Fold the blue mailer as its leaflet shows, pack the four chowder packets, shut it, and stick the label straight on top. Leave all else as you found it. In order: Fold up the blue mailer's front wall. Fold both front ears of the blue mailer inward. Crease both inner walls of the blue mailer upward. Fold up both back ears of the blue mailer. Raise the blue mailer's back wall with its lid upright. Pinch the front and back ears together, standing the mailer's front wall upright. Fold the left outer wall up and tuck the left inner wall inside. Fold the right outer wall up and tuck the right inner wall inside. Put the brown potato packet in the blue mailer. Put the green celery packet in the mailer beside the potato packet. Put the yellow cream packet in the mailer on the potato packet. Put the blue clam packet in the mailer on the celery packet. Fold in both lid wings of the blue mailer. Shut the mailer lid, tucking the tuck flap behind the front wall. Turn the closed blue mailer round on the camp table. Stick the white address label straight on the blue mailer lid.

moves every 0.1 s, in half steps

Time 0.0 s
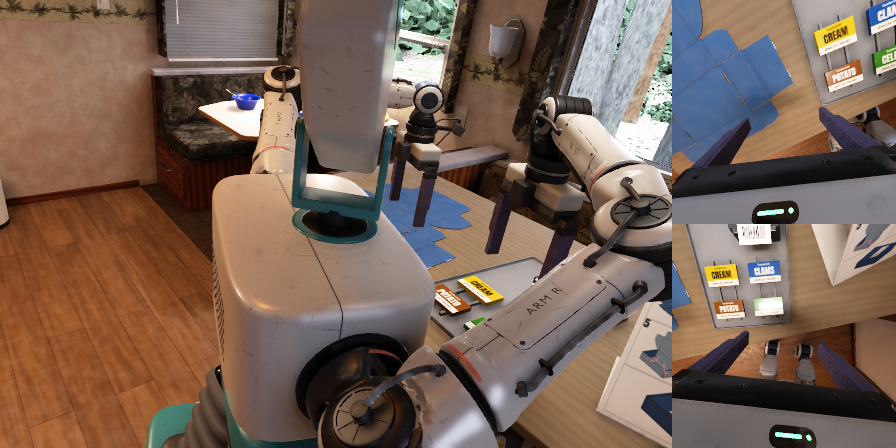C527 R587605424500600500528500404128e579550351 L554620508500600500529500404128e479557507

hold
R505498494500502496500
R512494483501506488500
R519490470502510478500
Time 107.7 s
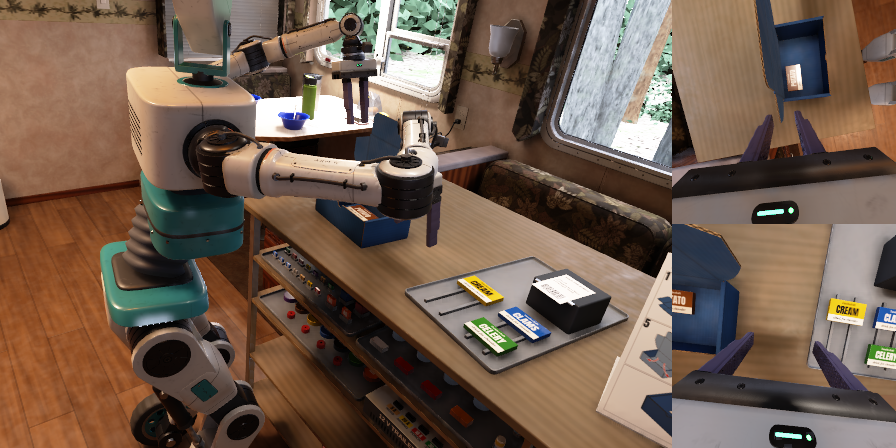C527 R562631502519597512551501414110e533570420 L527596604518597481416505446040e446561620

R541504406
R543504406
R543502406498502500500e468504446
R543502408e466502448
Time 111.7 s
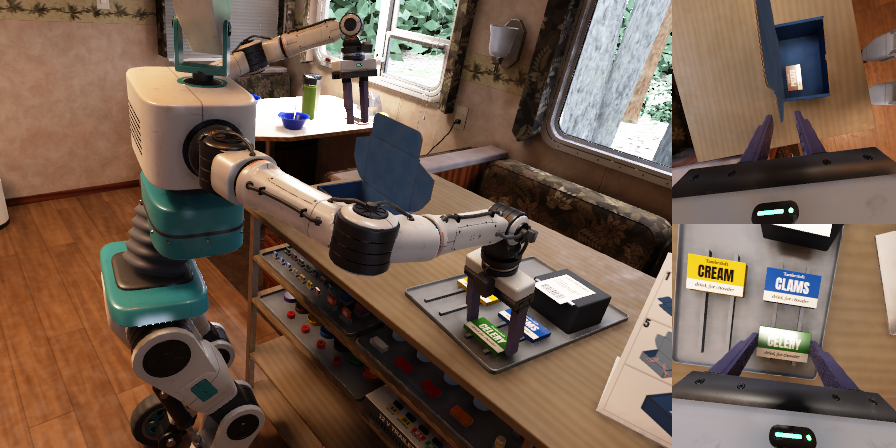C527 R594653442519597511549500413095e518579396 L527596604518597481416505446040e446560620

R500500500500500500497
hold
R500500500500500500497
hold
R500500500500500500497
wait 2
R500478500
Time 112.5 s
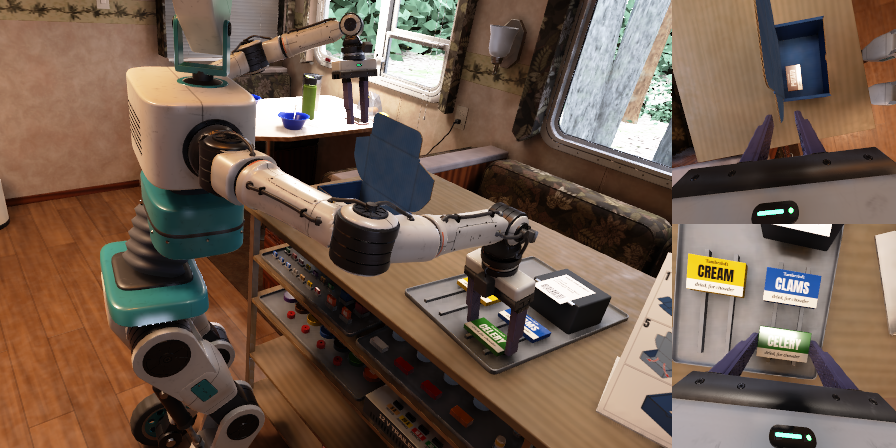C527 R594652442519598511549500413093e518579396 L527596604518597481416505446040e446560620

R500454500
R498432500500500500497e496480498 Le500500500
R496420502e496476498
R489414511
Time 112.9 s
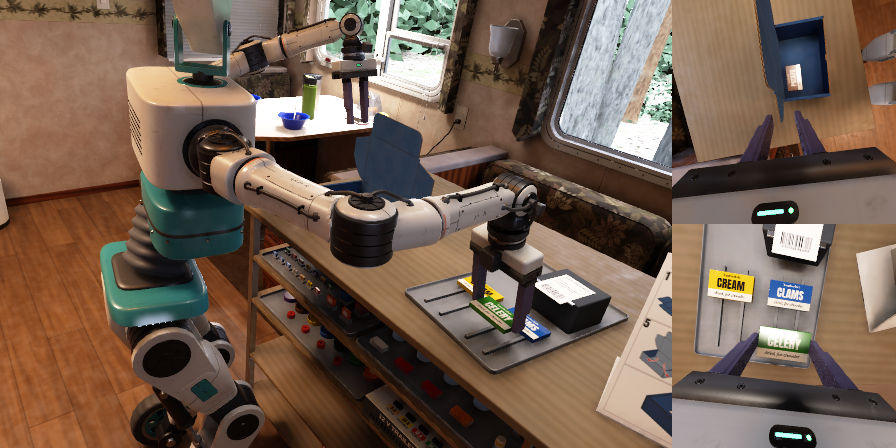C527 R594637442520597511549500413093e517576395 L527596604518597481416505446040e446560620

R481420526
R468452553
R455484577
R452500589
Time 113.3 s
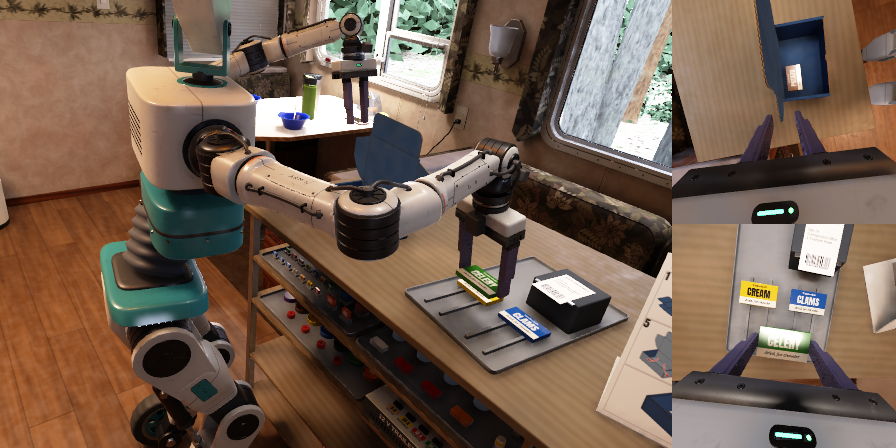C527 R586628455520597511549500413093e518574396 L527596604518597481416505446040e446560620

R452502589
R450502589e521492527
R449502591e523486531
R449502591
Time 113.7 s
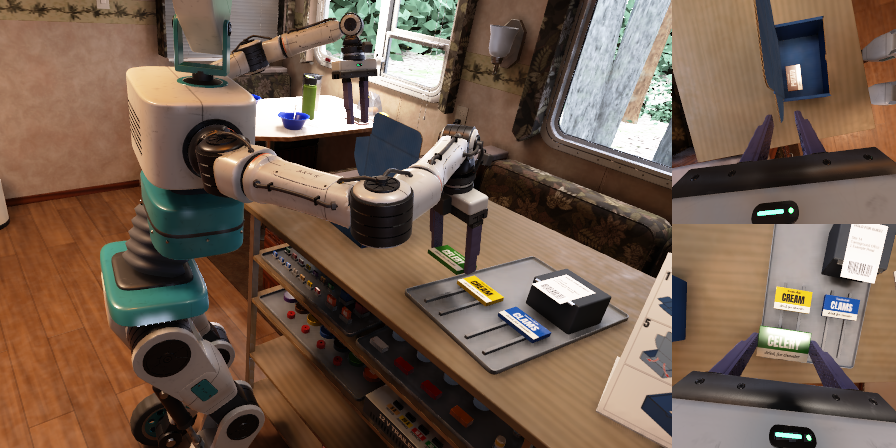C527 R575628475520597511549500413093e523572403 L527596604518597481416505446040e446560620

R450500589500498500500
R450502589
R450502589
R452500589e527486559
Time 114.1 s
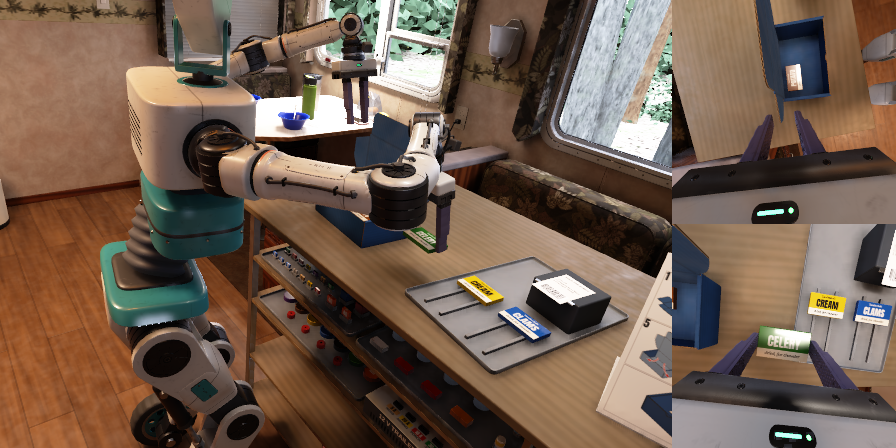C527 R564629495520597510550499413093e530570414 L527596604518597481416505446040e446560620

R452500589
R452500589502498500500
R450500589
R450502589
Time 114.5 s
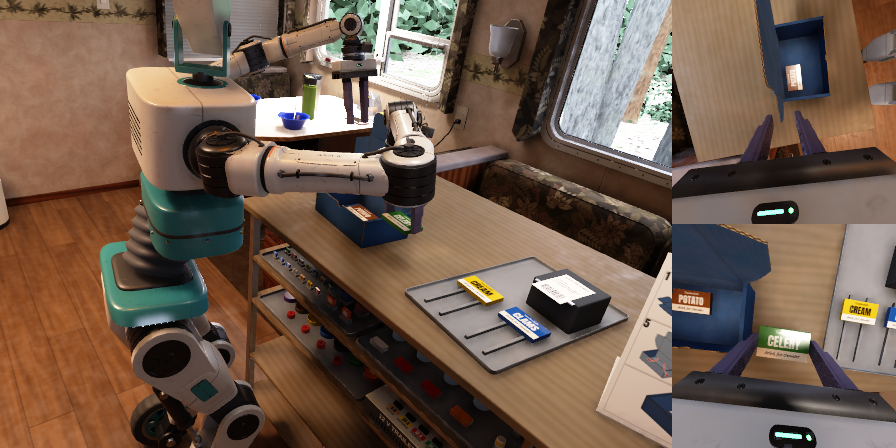C527 R553629515520597511550500413093e536568430 L527596604518597481416505446040e446561620

R450502589e513488584
R452502589e506484585
R452502589
R450504587
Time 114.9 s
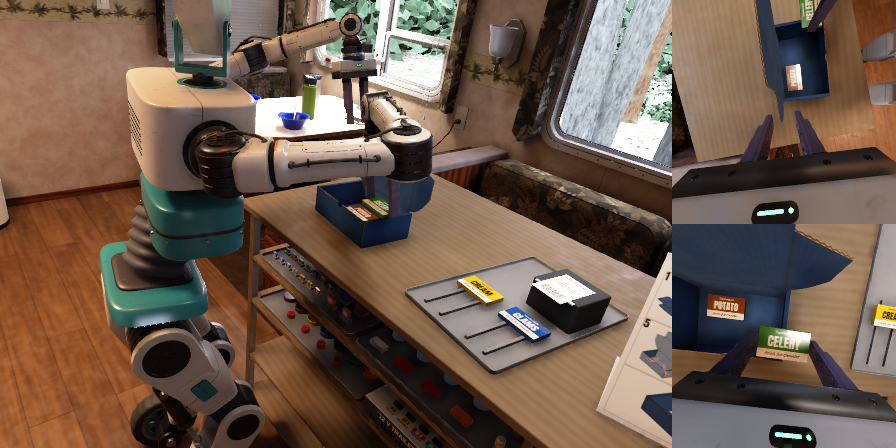C527 R542629535520597511550500413093e537565450 L527596604518597481416505446040e446561620

R448504587
R448506587502498500500
R448508587
R450508583e474498586
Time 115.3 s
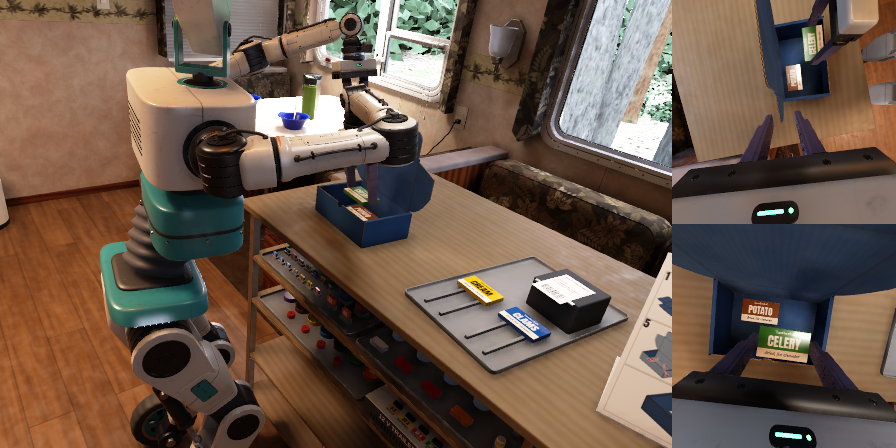C527 R531631554519597511551500414093e534566470 L527596604518597481416505446040e446561620

R453506577e471498577
R463504560500498500500e473498561
R475504539
R490502521
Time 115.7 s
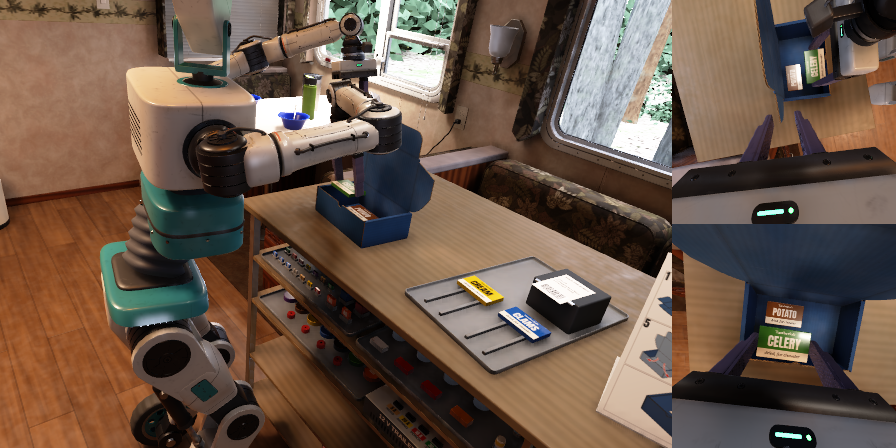C527 R524632565519598511551499414093e529566485 L527596604518597481416505446040e446561620

hold
R500500500502500500500
hold
R500502498
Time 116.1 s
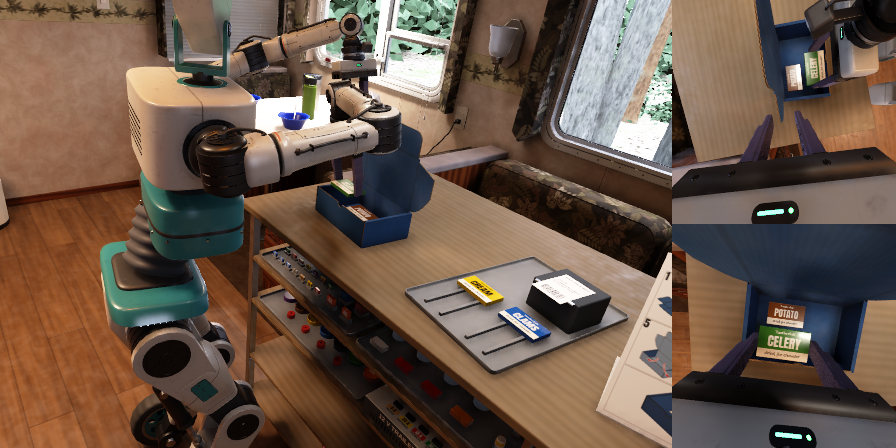C527 R524632566519597512551500414093e528566485 L527596604518597481416505446040e446561620

R500520498
R502540498
R502560500
R502572500
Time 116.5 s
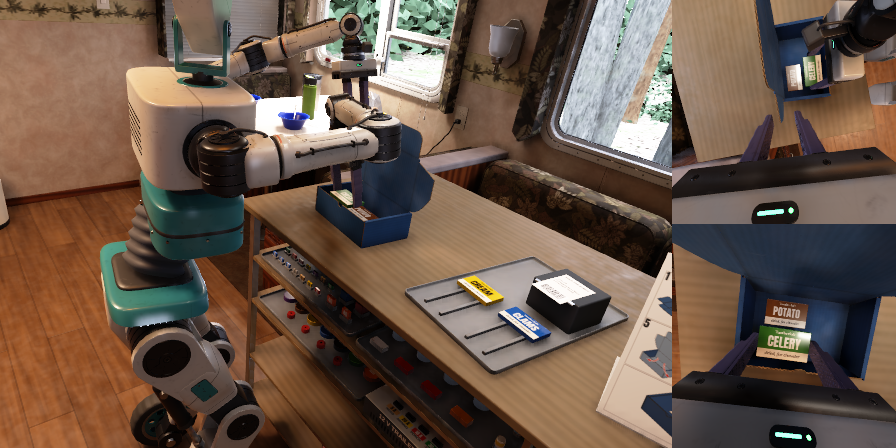C527 R524642566519598511551500414093e529570485 L527596604518597481416505446040e446561620

R500566500
R500552500
R500540500
R500530500500498500513e500512500
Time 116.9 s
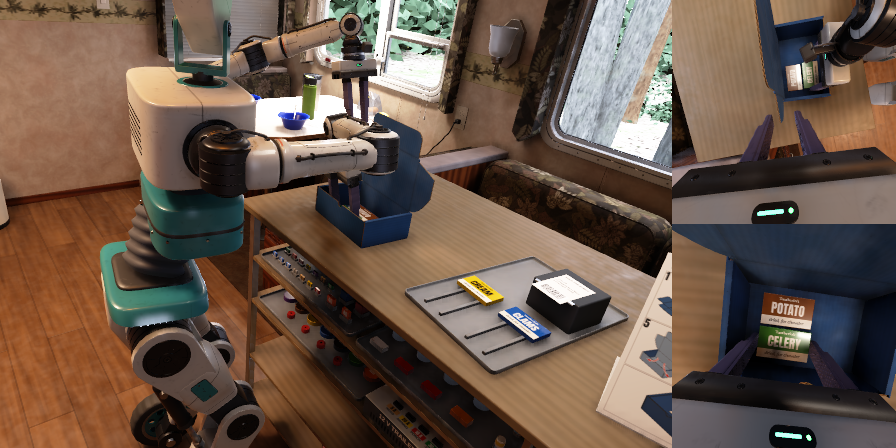C527 R524653565519597511551500414093e529577486 L527596604518597481416505446040e446561620

R500518500e500504500
Re500500498
hold
hold
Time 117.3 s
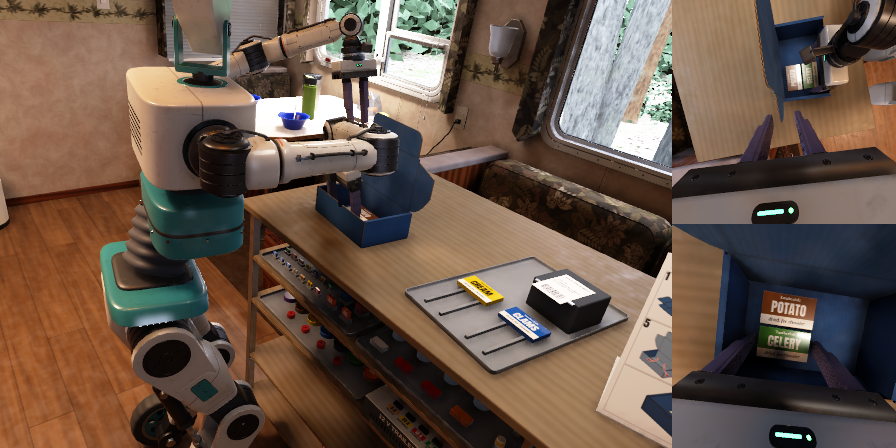C527 R524655566519597512552500415106e529578486 L527596604518597481416505446040e446561620

hold
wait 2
R498476500
R496450498
R494424497
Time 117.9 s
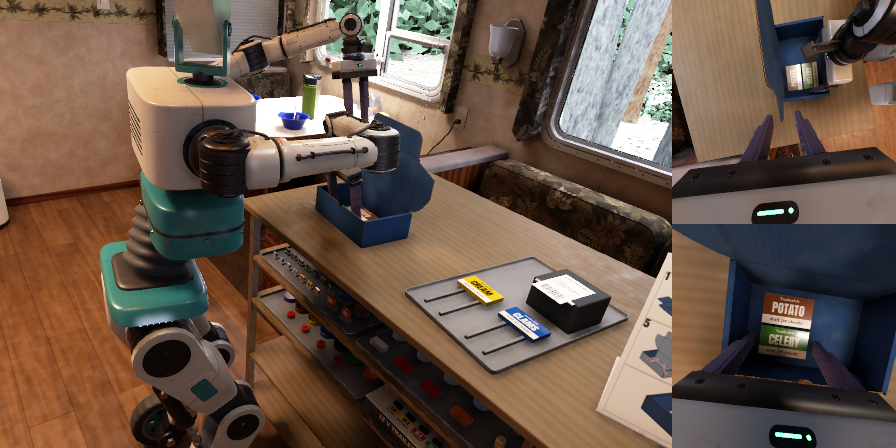C527 R523649565519597512552500415106e529575485 L527596604518597481416505446040e446560620

R495410493e499450494
R504410480e504448478
R518422464500502500505
R539454442
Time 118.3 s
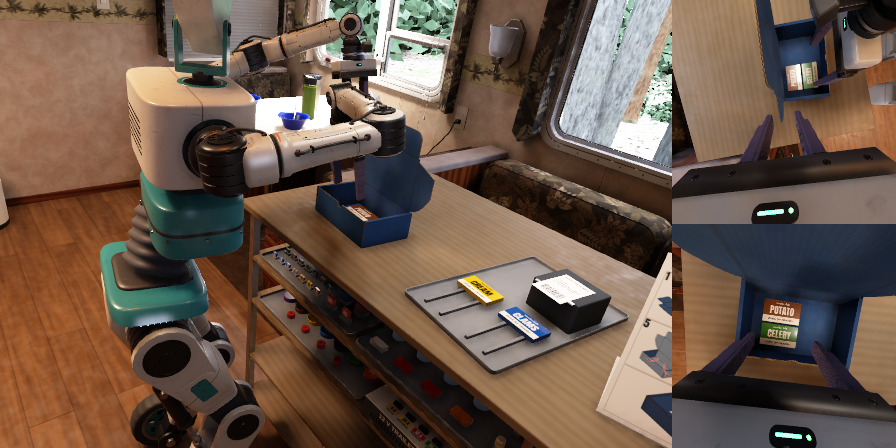C527 R525630561519597512552500414106e531565480 L527596604518597481416505446040e446560620

R557486426
R566500419
R566500417e520498412
R564498417
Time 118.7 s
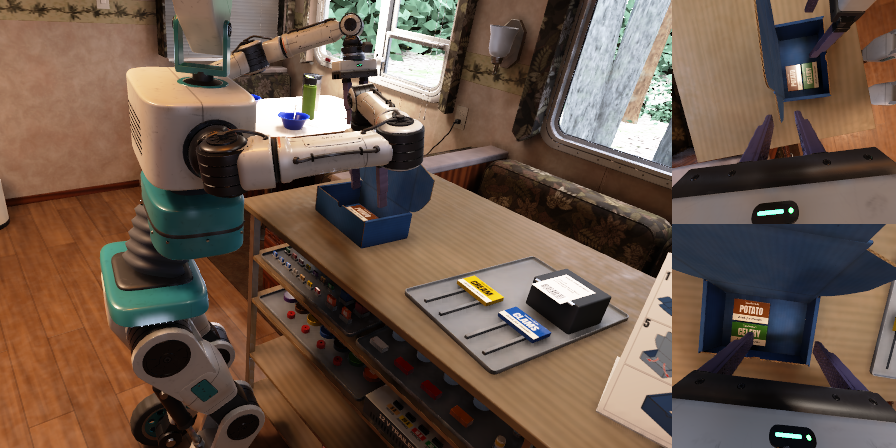C527 R538629544519597512551500414111e536565461 L527596604518597481416505446040e446561620

R564498419
R564500419498502500500
R566500419
R565500421
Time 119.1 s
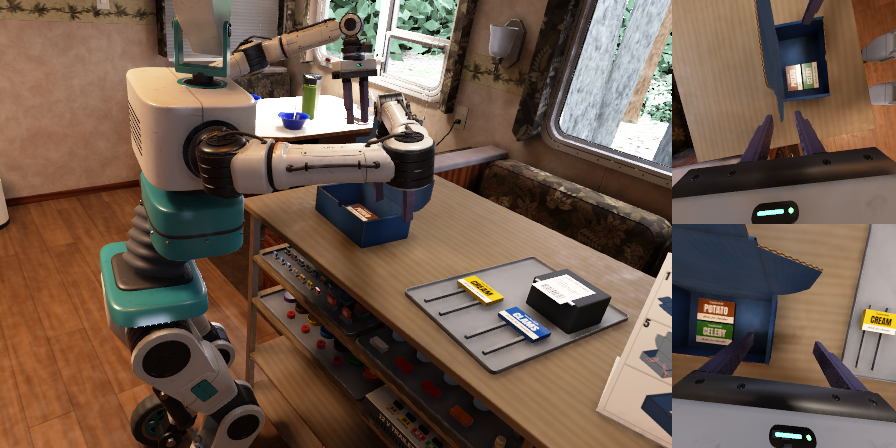C527 R552628525519597512551500414111e537567443 L527596604518597481416505446040e446561620

R567502421500502500500e492504431
R569502421e489504436
R571504423e488508444
R571508425e488510450
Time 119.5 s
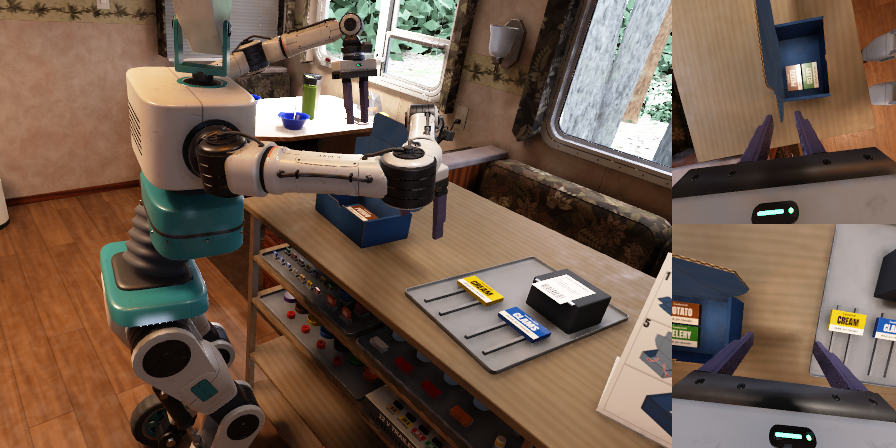C527 R567629508519597512550501414111e535569428 L527596604518597481416505446040e446561620

R573508426e487508456
R575510428
R574510430
R572510432
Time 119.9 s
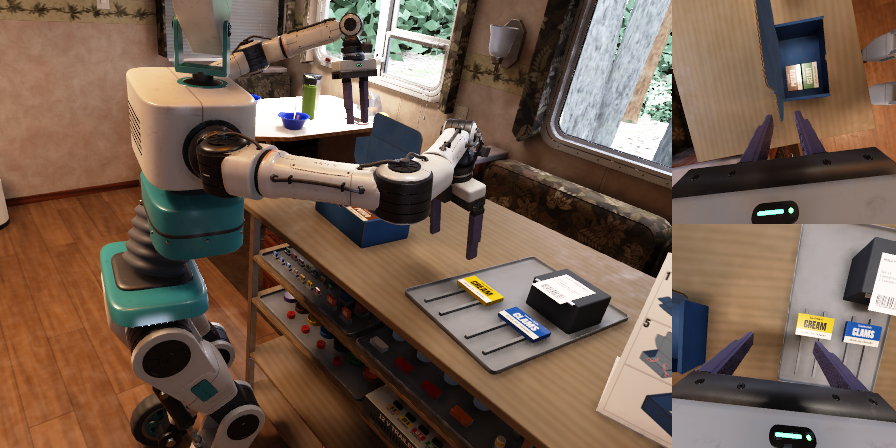C527 R583631492519597512550501414111e532571420 L527596604518597481416505446040e446561620

R567508437500502498500
R552506452
R536504468498502500500
R518502484
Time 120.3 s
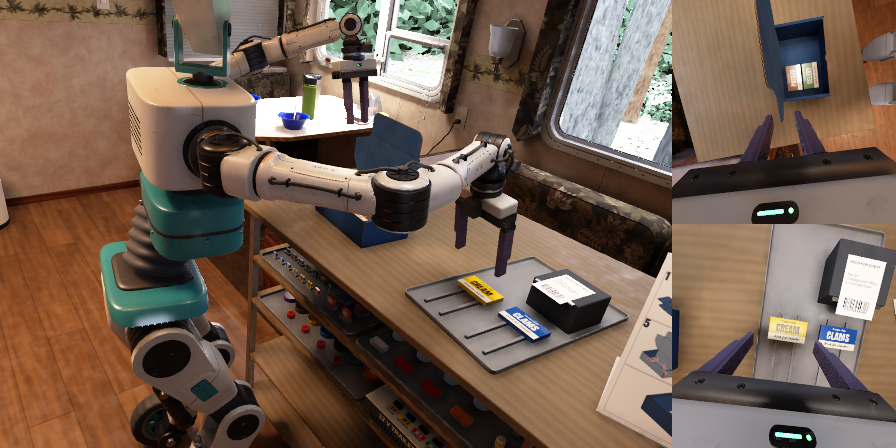C527 R595632481519598511549501413111e532573418 L527596604518597481416505446040e446561620

hold
R500500500500500498500
hold
R502502500
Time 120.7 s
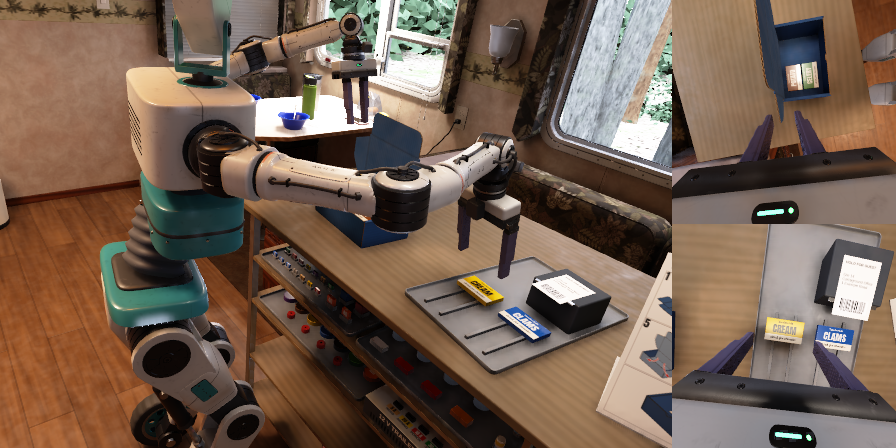C527 R596633480520597511549500413111e532573417 L527596604518597481416505446040e446561620

R506518503
R509538505e503508506
R513552508e505514511
R515558508500502500500e506518515
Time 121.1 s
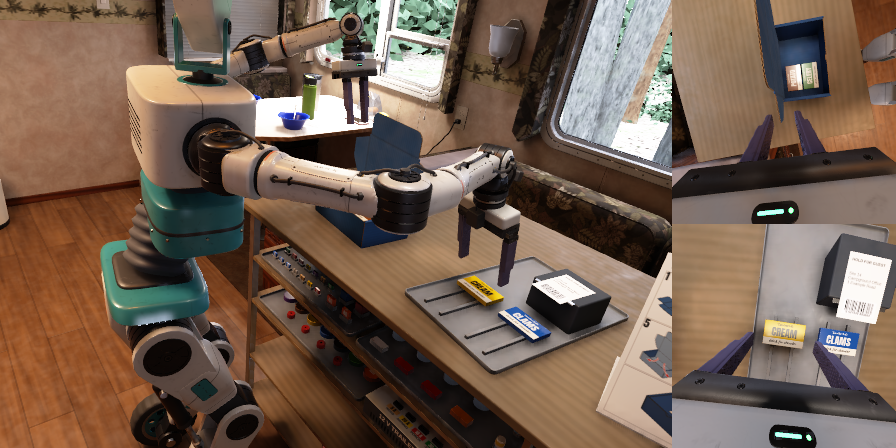C527 R598639481520597511549500413111e533575419 L527596604518597481416505446040e446560620

R513556506e505520513
R511546505e505516511
R508538505
R506532503
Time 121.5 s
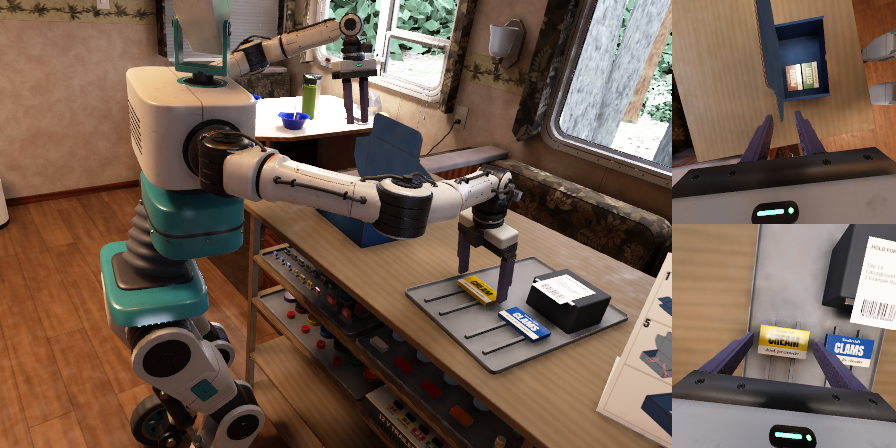C527 R600650482519597511548500413111e534579422 L527596604518597481416505446040e446560620

R504518502
hold
R500500500
R500500500500500500497
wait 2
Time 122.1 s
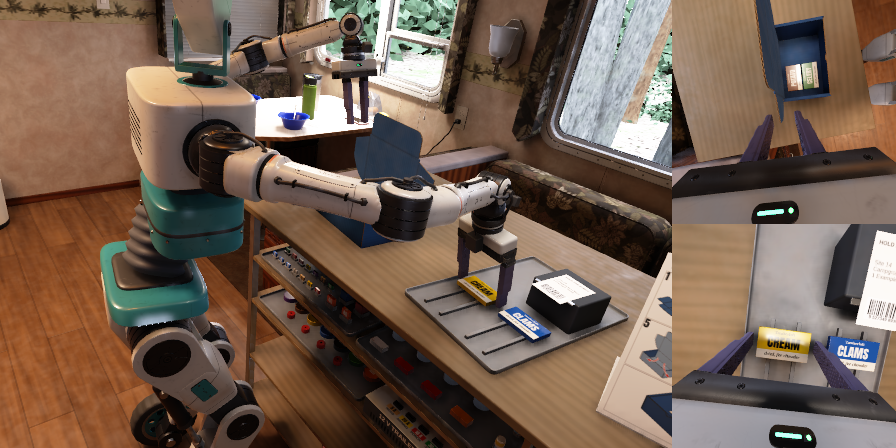C527 R601653483519597511549500413111e534580423 L527596604518597481416505446040e446560620

hold
hold
R500500500500500500497
hold
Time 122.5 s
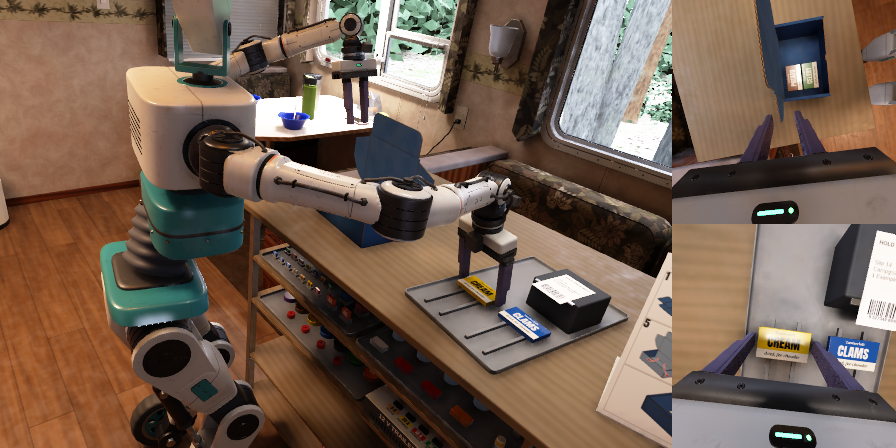C527 R601653483519597511549500413105e534580423 L527596604518597481416505446040e446560620

R500500500500500500497
hold
R500500500500500500497
hold
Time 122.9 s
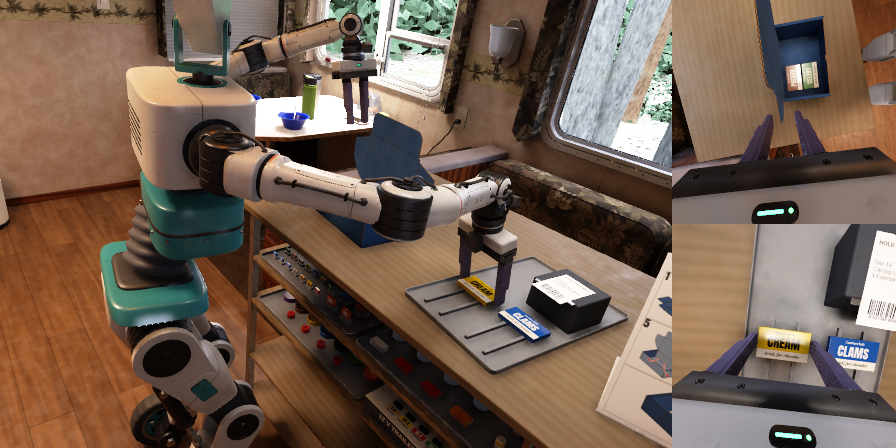C527 R601653483519597511549500413099e534580423 L527596604518597481416505446040e446560620

R500500500500500500497
hold
R500500500500500500497
hold
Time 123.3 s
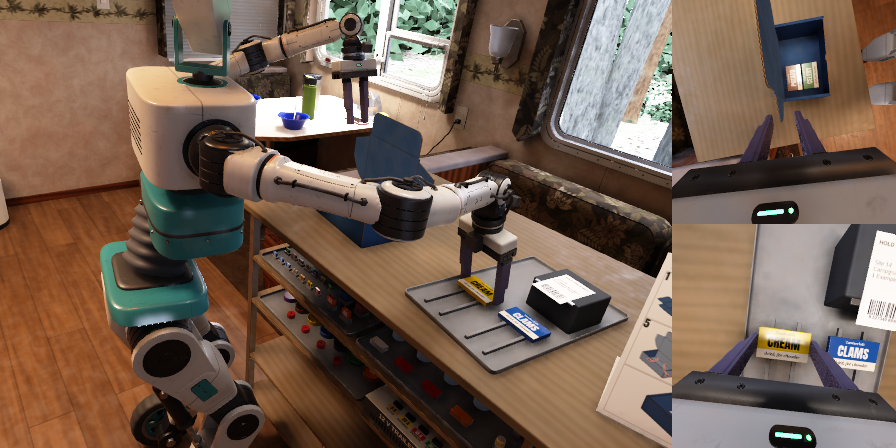C527 R601653483519597511549500413094e534580423 L527596604518597481416505446040e446560620

R500500500500500500497
hold
R500500500500500500497
hold
R500500500500500500497
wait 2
R500478500
R498452500500500500497
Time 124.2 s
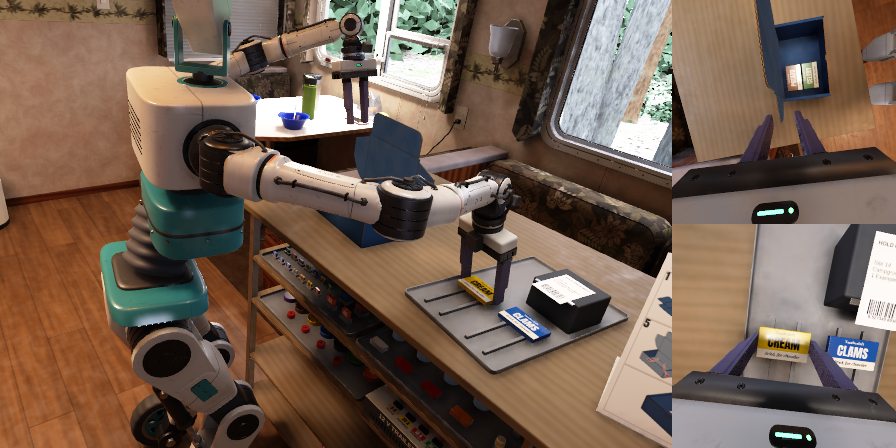C527 R601651483519597511549500413093e534579423 L527596604518597481416505446040e446560620

R498428498
R494416499
R481414510e496464496
R465424522e496464498
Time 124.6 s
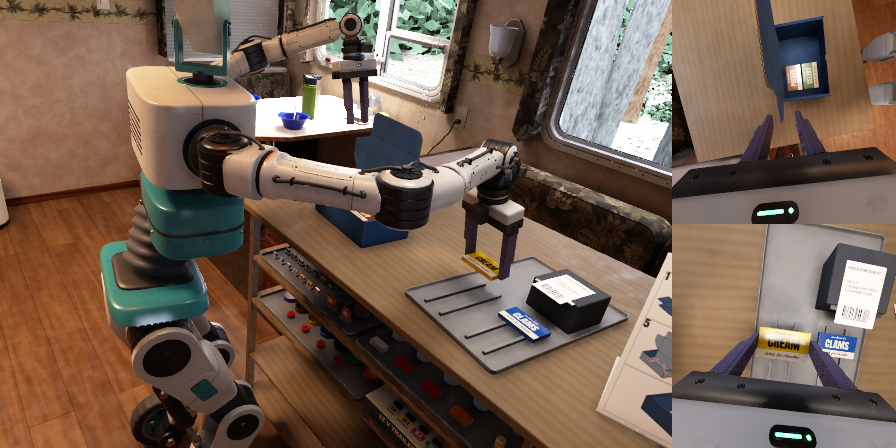C527 R599634483520597511549500413093e533573422 L527596604518597481416505446040e446560620

R445454540e496478498
R425486558500498500500e500494502
R418500565e503492510
R418500565
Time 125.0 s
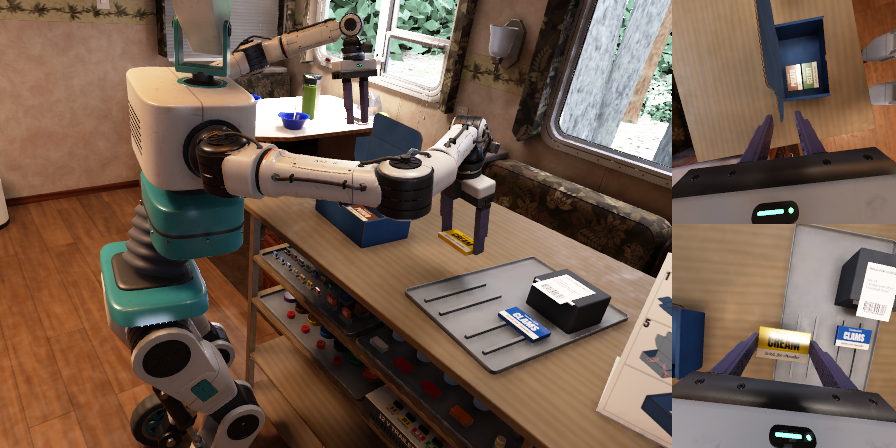C527 R584628495520597511549500413093e533569422 L527596604518597481416505446040e446561620

R418500567
R421500572
R429502577500498502500
R436502583
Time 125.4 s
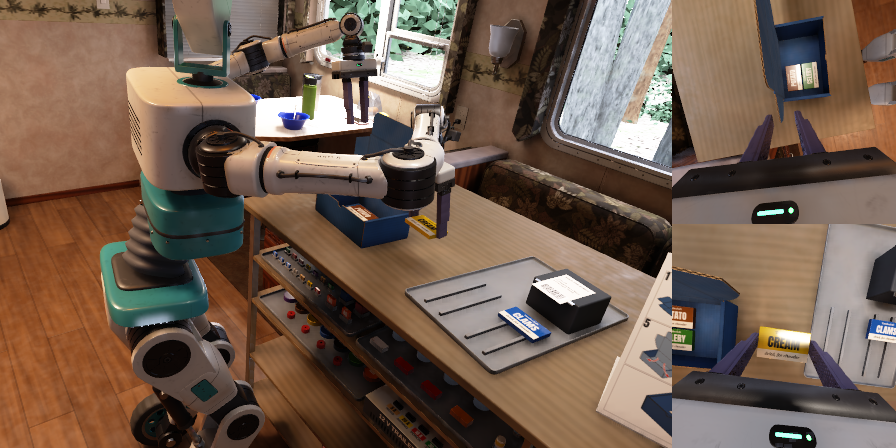C527 R567628510520597511550500413093e536568430 L527596604518597481416505446040e446561620

R444502588e512490574
R453504593e509490584
R459504596502498500500e504492589
R459504598e498494588
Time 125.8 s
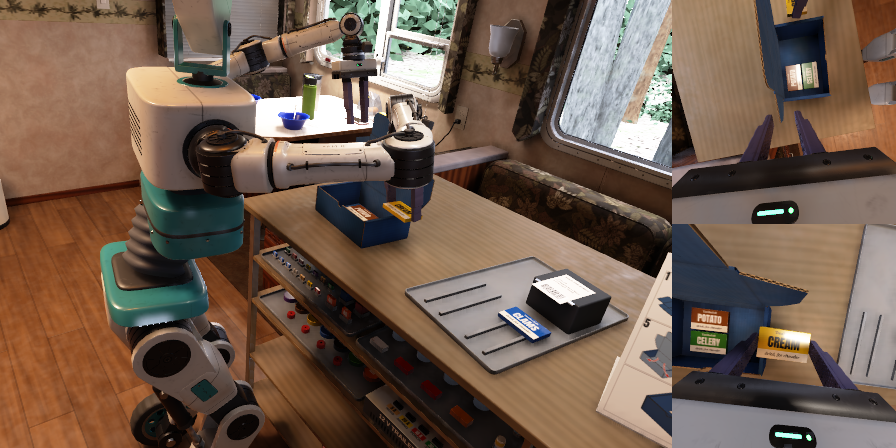C527 R556629531520597511550500413093e538566449 L527596604518597481416505446040e446560620

R457504596
R453506593500498500500
R449508591
R447508591
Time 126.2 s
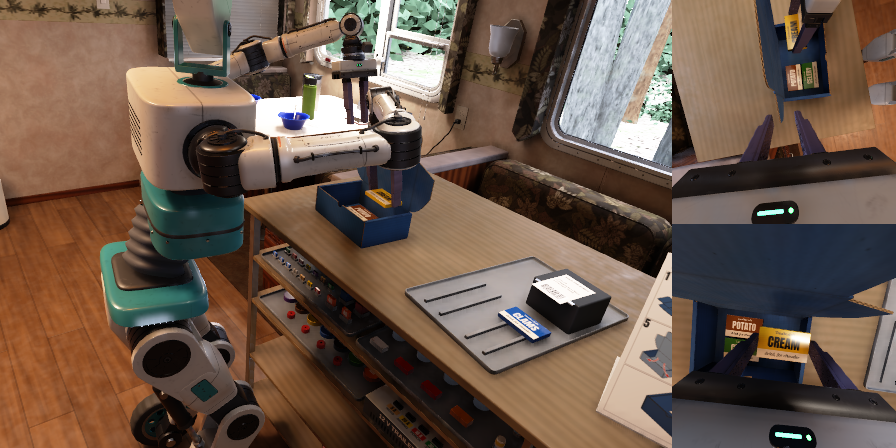C527 R546630552519598511551499414093e535567469 L527596604518597481416505446040e446561620

R448508587e471502581
R451506581502498500500e468500573
R463506562e472502555
R475506541e477500540
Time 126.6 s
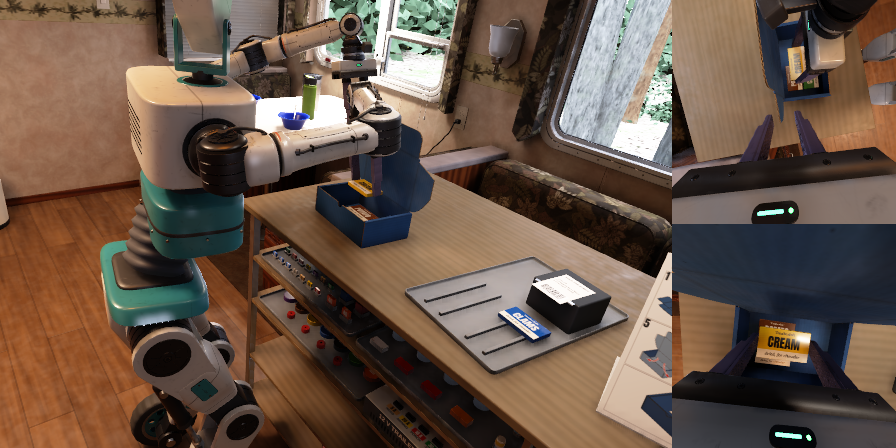C527 R535632569519598511552500414093e528567486 L527596604518597481416505446040e446560620

R488500521e488498521
Re498498504
hold
R502500500
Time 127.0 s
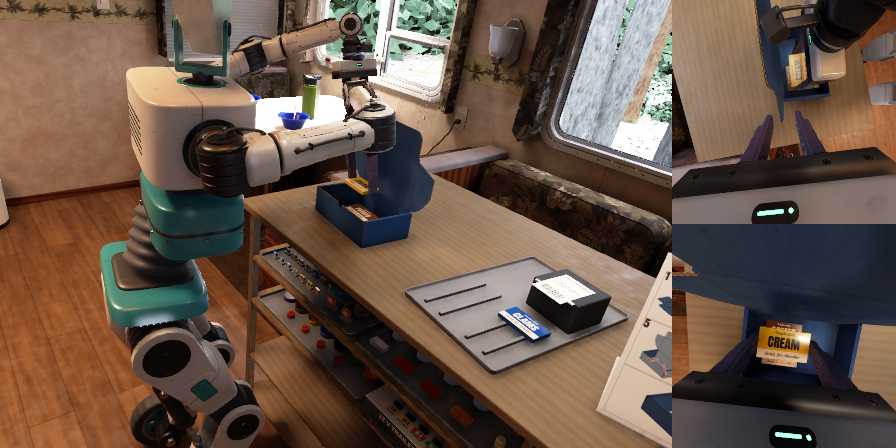C527 R534632572519597511552500414093e526567489 L527596604518597481416505446040e446560620

R502504502
R509516505
R517532508
R517550508
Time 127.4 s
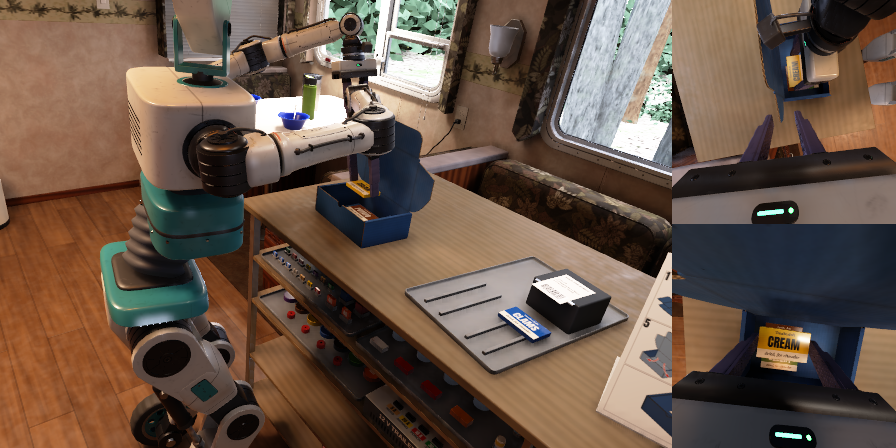C527 R536635573519597512552500414093e526569490 L527596604518597481416505446040e446560620

R509564505
R504560502
R500548502
R500538500
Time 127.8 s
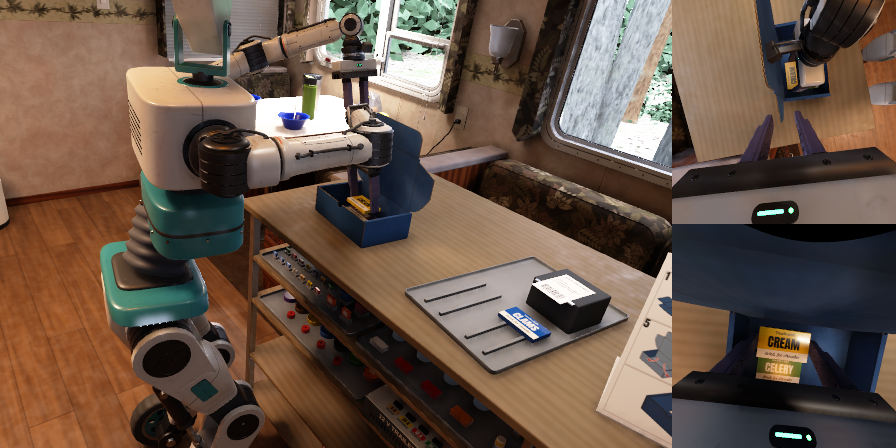C527 R537648573519597512552500414093e526576491 L527596604518597481416505446040e446560620

R500530500500500500513
R500516500
hold
hold
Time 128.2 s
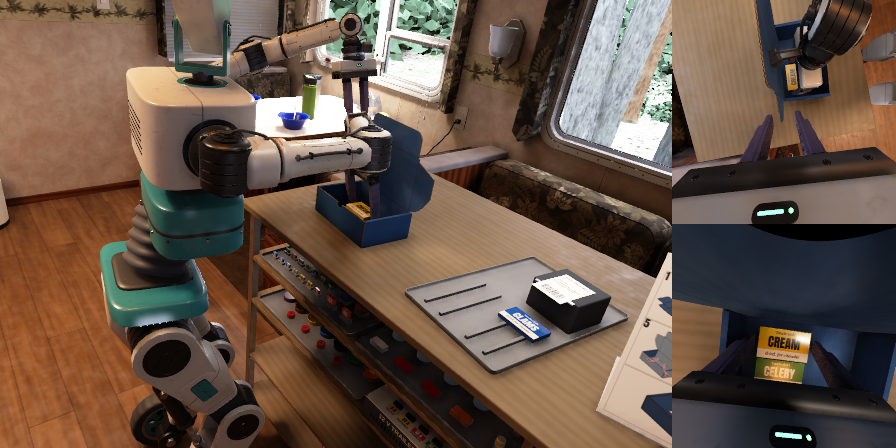C527 R537652573519597512552500414106e526579491 L527596604518597481416505446040e446560620

hold
hold
R498474498
R494446495e502466496
R485422492e503452490
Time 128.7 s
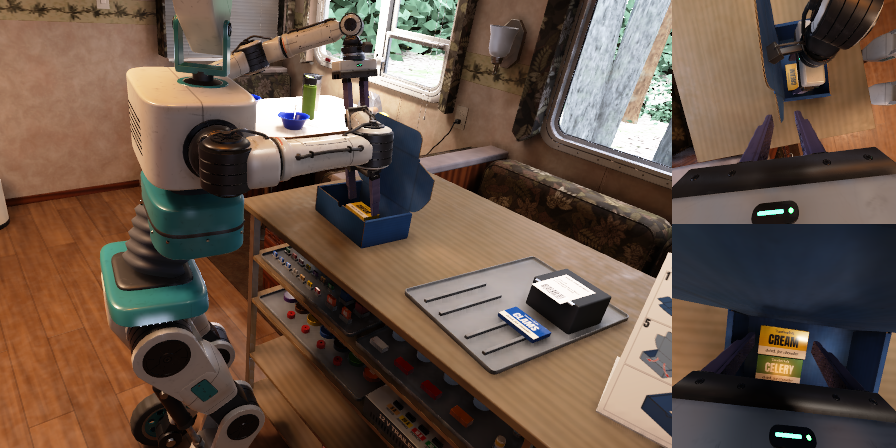C527 R537646573519597512552500414106e526575490 L527596604518597481416505446040e446561620

R480412482500500500505e506448483
R493422459
R513444435
R532470417
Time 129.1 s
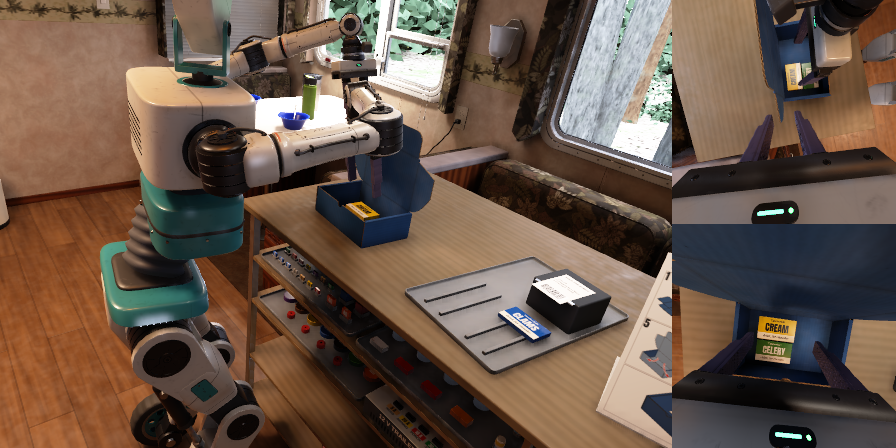C527 R535630564519597512552500414111e530566481 L527596604518597481416505446040e446561620

R545490408500502500500
R551500405
R551500405e521496406
R551500405
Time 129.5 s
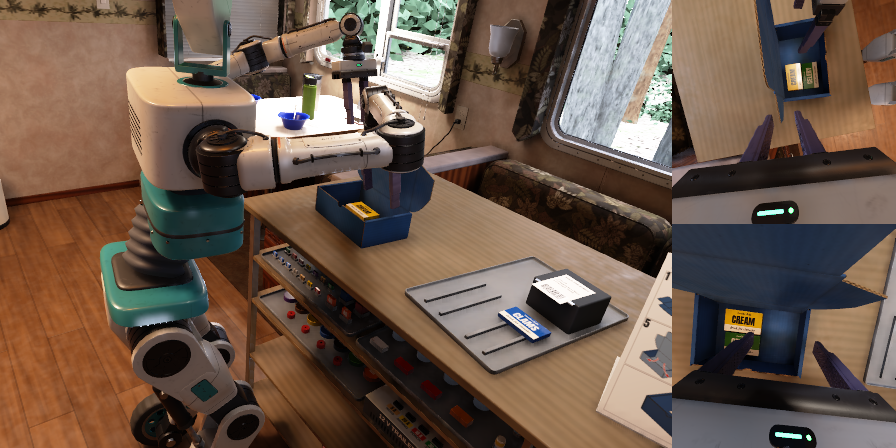C527 R546629544520597513551501414111e537566460 L527596604518597481416505446040e446561620

R551498405
R551500405
R553500405
R555500408498502500500
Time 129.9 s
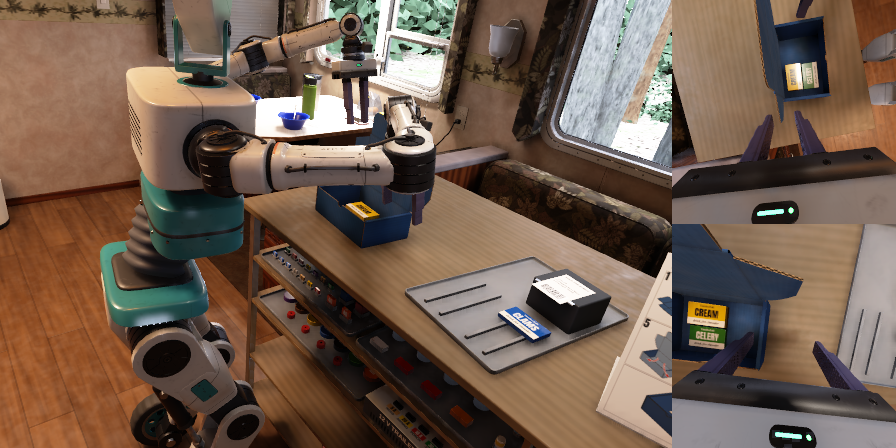C527 R557628523520597513551501414111e537568439 L527596604518597481416505446040e446561620

R556500410e486502424
R558502410
R562504412
R566506415
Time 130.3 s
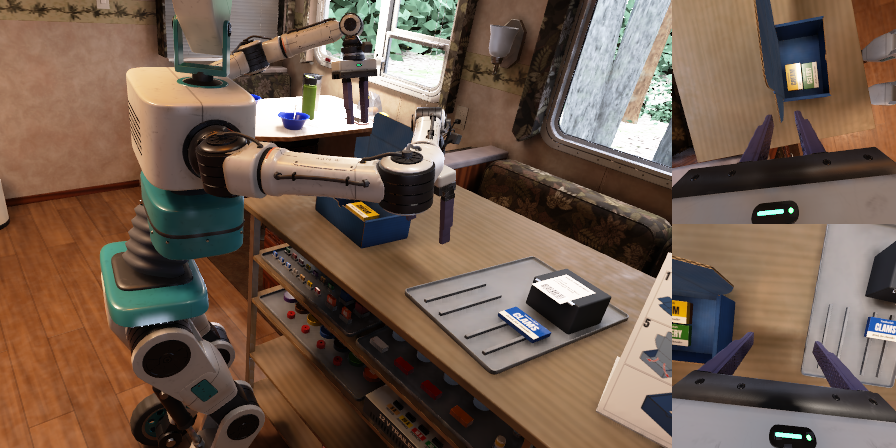C527 R570629503520597512551501414111e534569423 L527596604518597481416505446040e446561620

R568506417
R568506417498502500500e484504462
R570506417e485502468
R570506417e487506472
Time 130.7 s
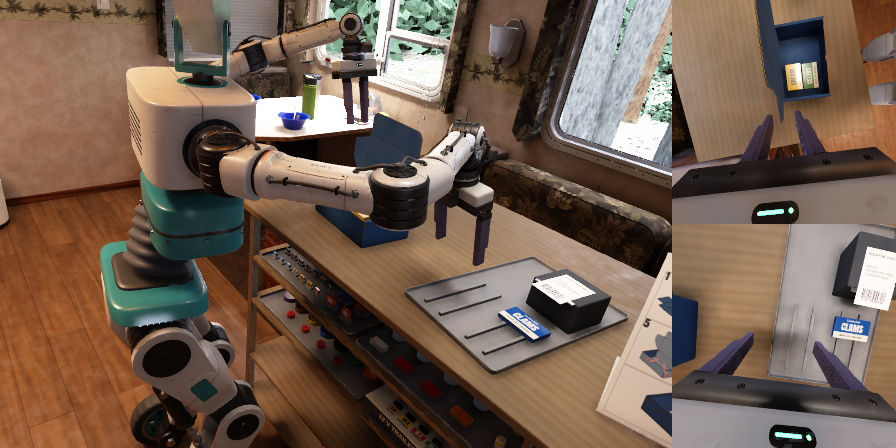C527 R585630484519597512550500413111e530571414 L527596604518597481416505446040e446560620

R568508417e490508479
R568506417e492504485
R568506419
R567504421
